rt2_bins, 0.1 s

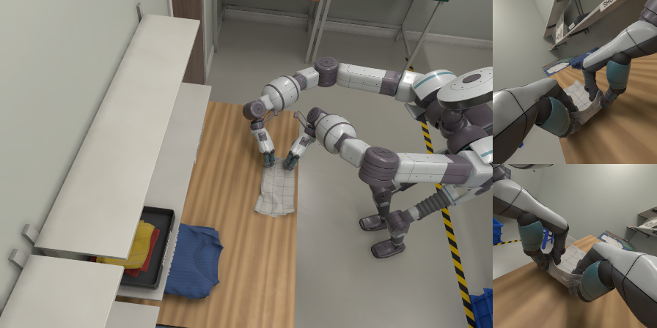R 828 -167 817, -15 25 -96, 7 97 24, 0, tips 21 50 153, 30 67 155, 6 67 154. L 744 -137 819, 29 9 -95, -56 -79 -25, 0, tips 21 -50 153, 31 -67 155, 6 -65 154. Base. Camera 1257 766 2194, -19 -55 -81, -97 23 7

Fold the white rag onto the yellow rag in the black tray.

0 128 128 128 128 128 128 252 128 125 129 128 131 128 128 130 128 128 128 128 128 128 128 255 128 132 129 128 125 128 128 126 128 128 128 128
